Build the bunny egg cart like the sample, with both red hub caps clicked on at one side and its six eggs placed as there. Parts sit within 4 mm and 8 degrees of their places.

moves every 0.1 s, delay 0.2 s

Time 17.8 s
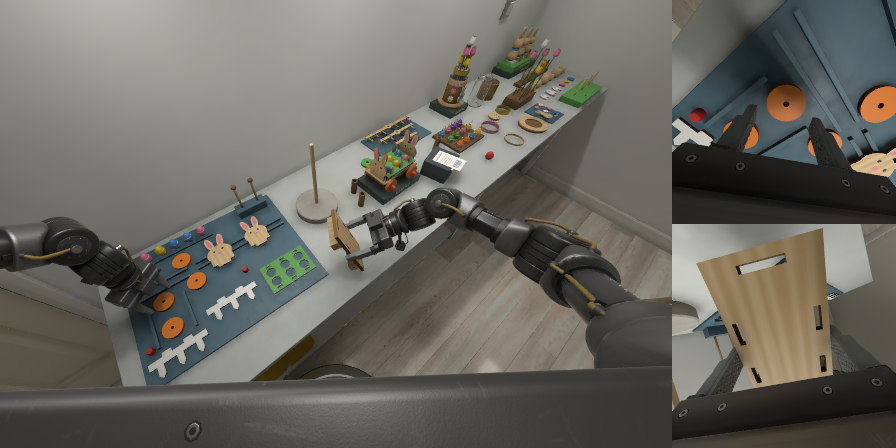C554 R505658346409538486506477403099e602610305 L375678312500600500523500597065e350565275

R493499495460514506500
R493499494460511507500
R492501494459508507500
R493504494459506507500
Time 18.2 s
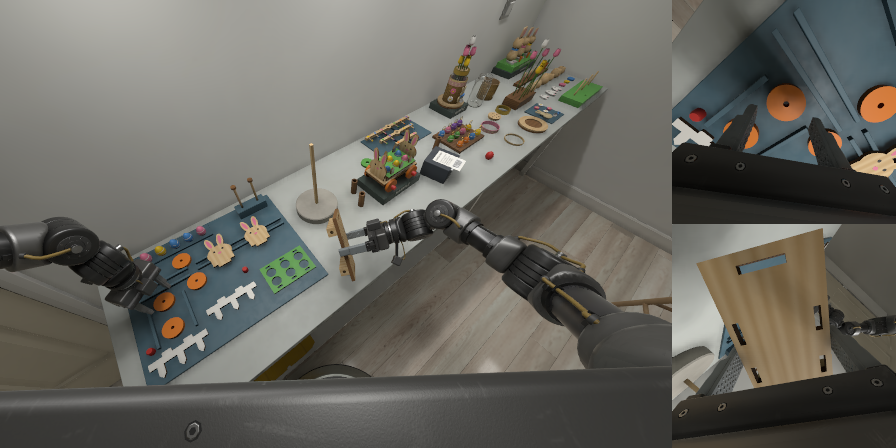C554 R503658344403523488493431428099e598618300 L375678312500600500523500597065e350565275

R493505494459504507500
R494505495461504507500
R494504496467503505500
R496503497474503504500
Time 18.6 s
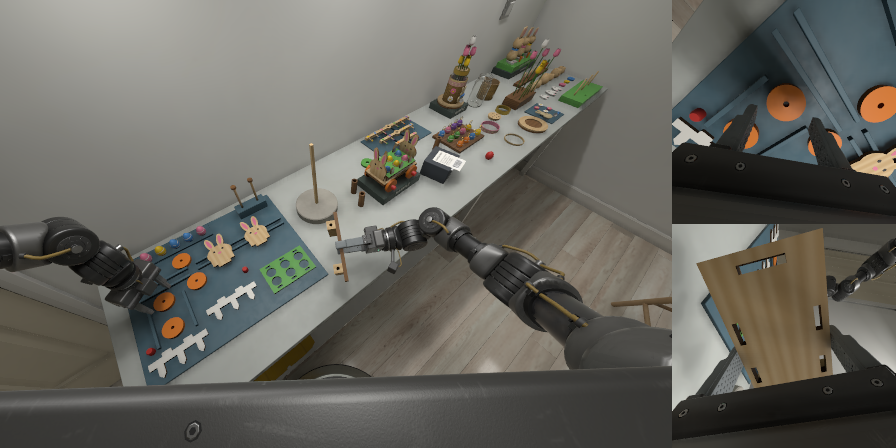C554 R500659342401506486497403475099e590622300 L375678312500600500523500597065e350565275

R498501498485502502500
hold
hold
hold
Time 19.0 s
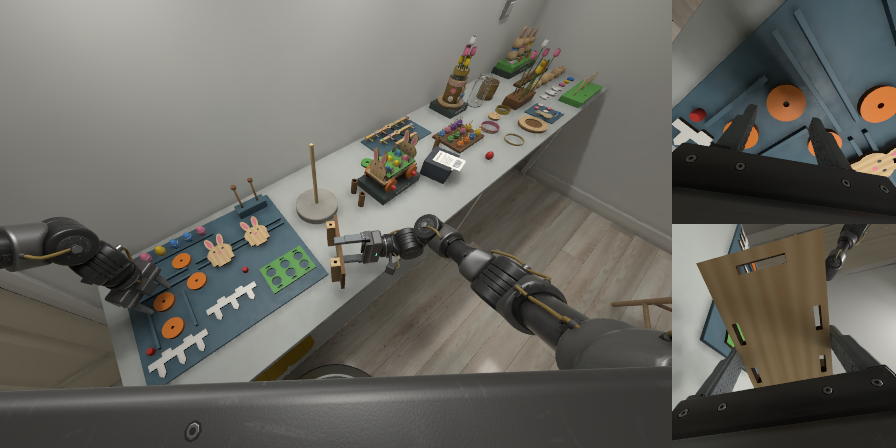C554 R499660341401500488500400500099e587624299 L375678312500600500523500597065e350565275

L500511501
L499521502
L499526502
L500522501
L500513500
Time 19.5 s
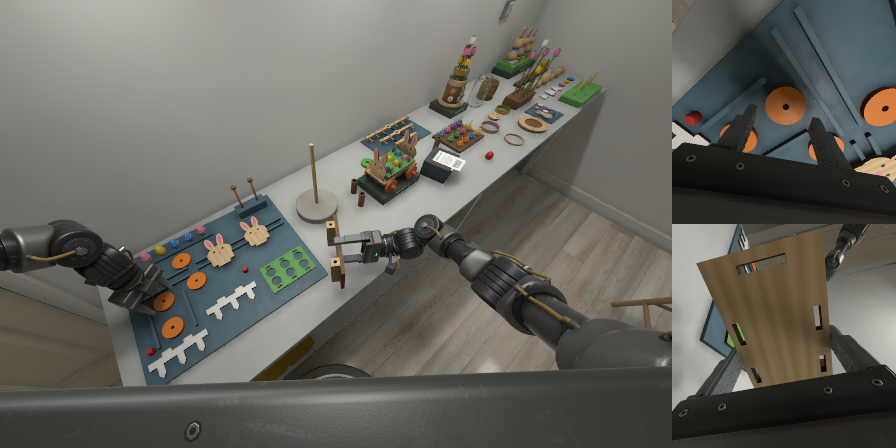C554 R499660341401500488500400499099e587624299 L375683312500600500523501597065e352569277

L500505500
R500499500
hold
hold
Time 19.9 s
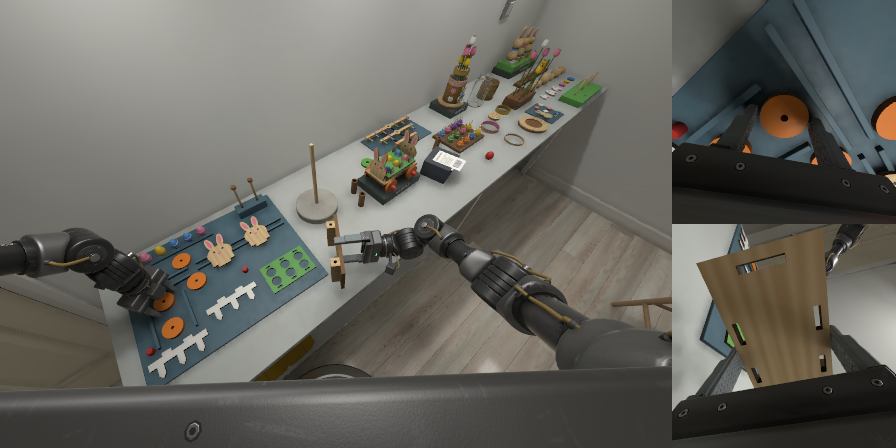C554 R499660341401500488500400499099e587624299 L374688312500600500523500597065e353571278

L500499500500500500481
hold
hold
hold
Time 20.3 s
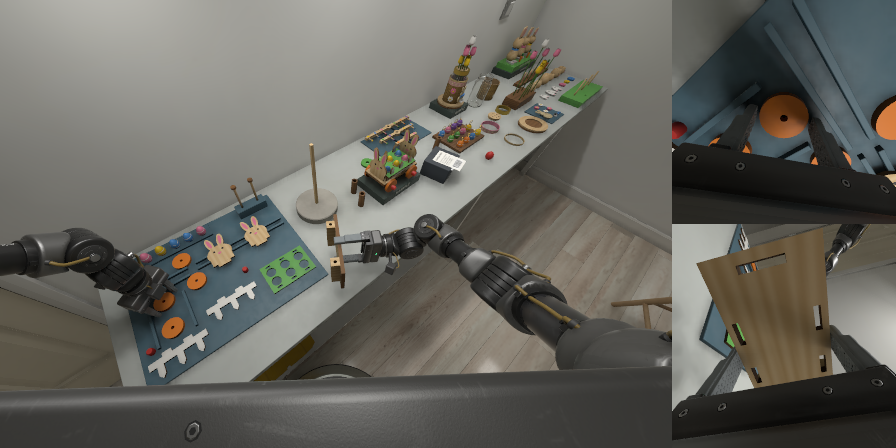C554 R499660341401500488500400499099e586624299 L375688312500600500523500597065e353571278

hold
hold
L503491501
L509476502
L523466508501498500500
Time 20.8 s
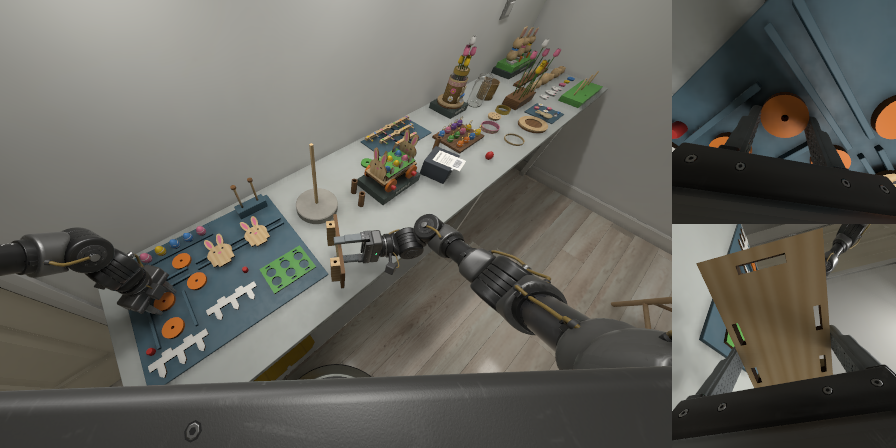C554 R499660341401500488500400499099e586624299 L375687312500600500523501597055e353571278

L541468514500497500500
L555474519500496500500e518492533
L561478521499495500500e525494541
L562478522500495500500e530495543
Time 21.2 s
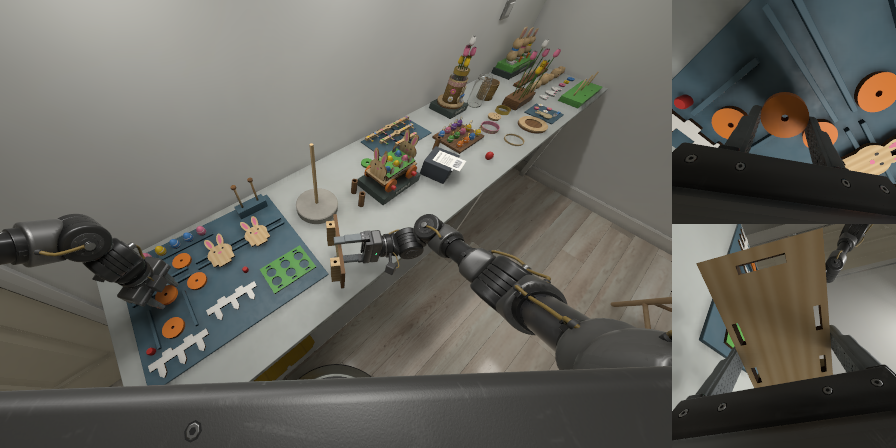C554 R499660341401500488500400499099e587624299 L385676317500600500520500598055e355566284

L562478521500495499500e533496542
L562478520500495499500e537496542
L561478521500495499500e541492542
L562478521500495500500e545492541
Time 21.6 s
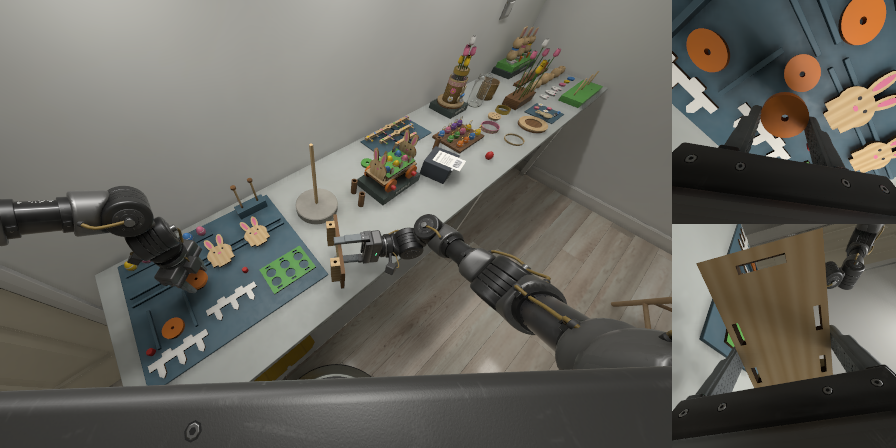C554 R499661341401500488500400499099e586624299 L409668324500600500514500599055e367564299

L561478522500495500500
L562478521500495500500
L561478521500495500500
L562477521500495500500
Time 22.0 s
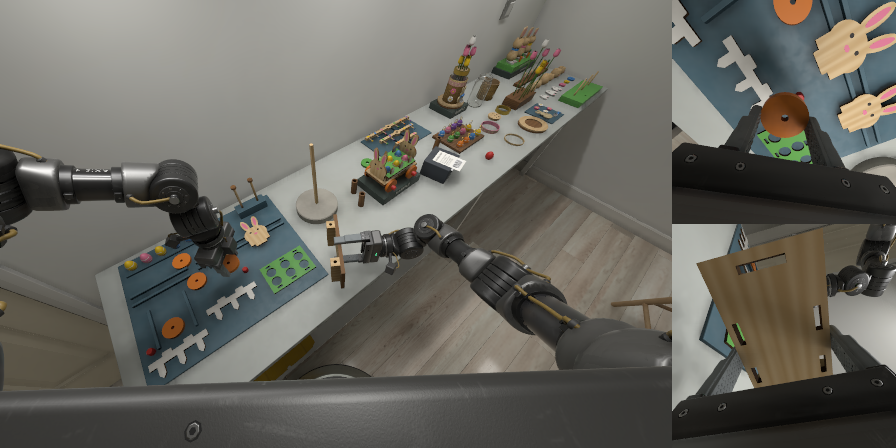C554 R499661341401500488500400499099e586624299 L432659333500600500507500600055e385561314

L562478520500495500500e555486525
Re502499500 L561478521500495499500e559477523
L561478521500495499500e559476518
L561478521500496500500e563478514
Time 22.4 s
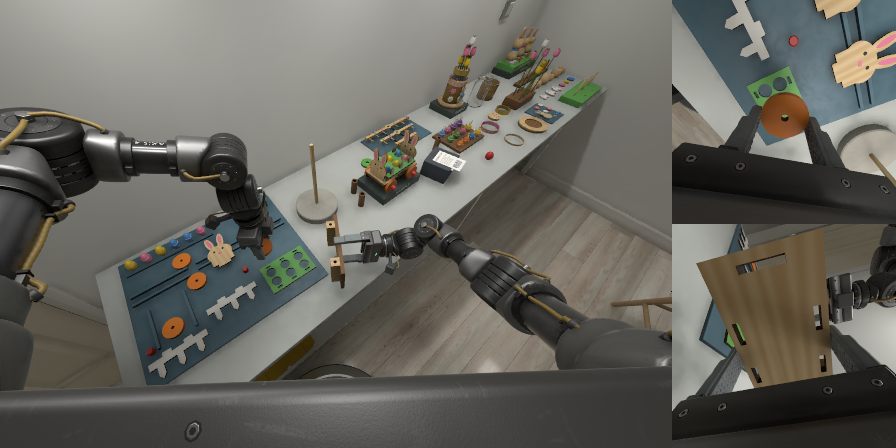C554 R499661341401500488500400499099e586623299 L456651341500600500500500600055e407556325

L562478520501496500500e563478510
Re499498501 L561479521501495500500e564481505
L562482522501495499500e564487501
L550496517500496500500
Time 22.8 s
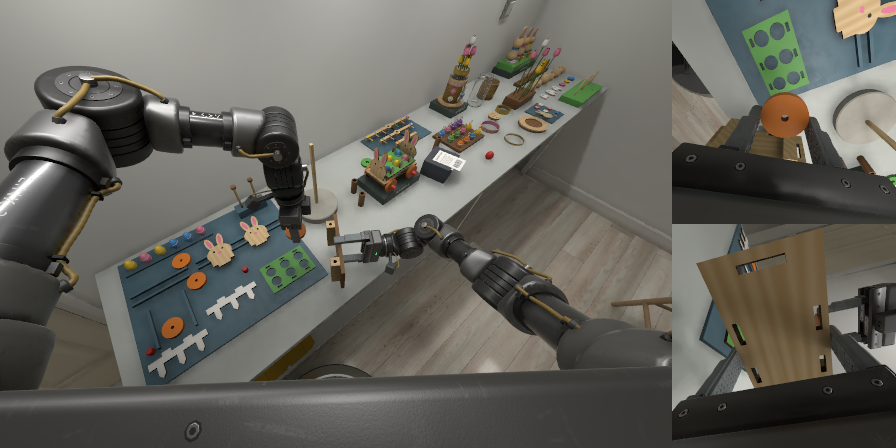C554 R499661341401500488500400499099e586623299 L480643349500600500494500600055e431548329

R500499500 L533510511
L514519505500499500500
L503513502501499499500
hold
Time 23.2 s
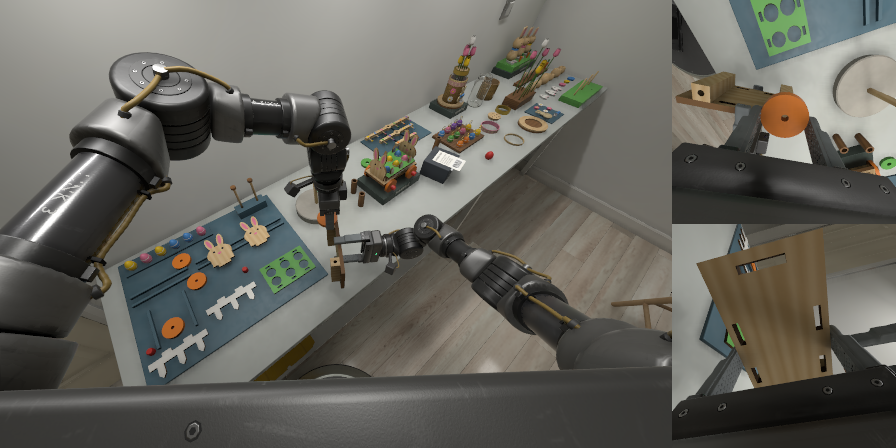C554 R499661341401500488500400499099e586624299 L497642355500600500489500599055e447550328

hold
hold
hold
hold
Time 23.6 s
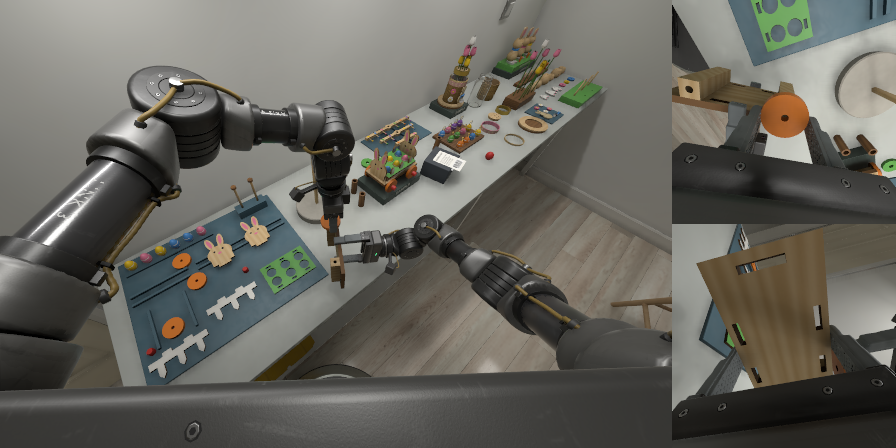C554 R499661341401500488500400499099e587624299 L498644355501600501489499599055e448551329

L499506501
L499511501
hold
L500504500
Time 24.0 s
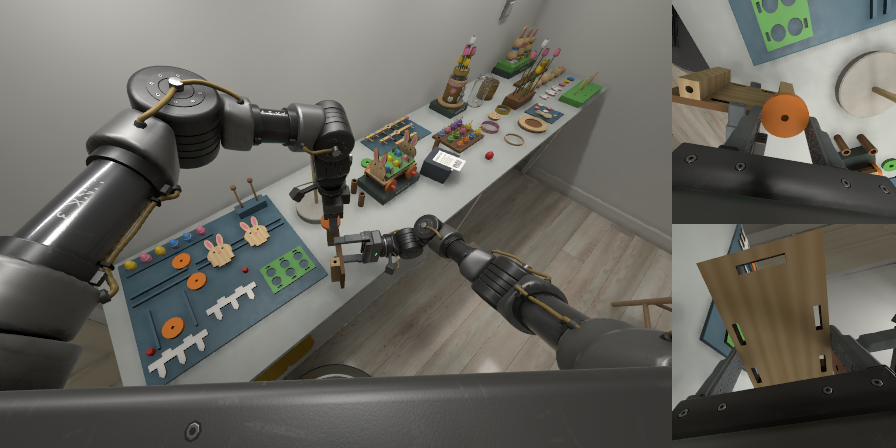C554 R499661341401500488500400499099e587624299 L498646356501600501489499599055e448552329

hold
hold
hold
L500500500500500500510
